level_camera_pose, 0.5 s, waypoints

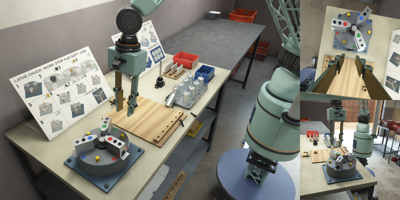R -98 534 693, -9 99 -12, -85 -1 53, 44. Base. Camera 701, 0 58 81, 100 -1 0
R476634423491599488415499553044 B500500500

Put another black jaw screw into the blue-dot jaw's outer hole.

R476657423492599489417500555044
